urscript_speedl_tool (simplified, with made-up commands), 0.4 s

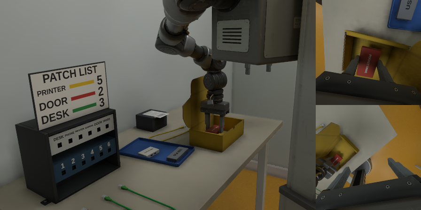R 440 211 1271, 0 100 0, 91 0 42, 110. L 222 432 1143, 0 100 0, -81 0 59, 50. Base. Camera 501, -1 27 96, 100 4 0

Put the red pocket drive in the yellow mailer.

right: speedl(in_tool([0.000, 0.000, 0.000, 0.00, 0.00, 0.00]), a=5)
right: rq_move(0)
left: speedl(in_tool([0.000, 0.000, 0.101, 0.00, 0.00, 0.00]), a=5)
left: rq_move(152)
set_base([0.000, 0.000, 0.000])
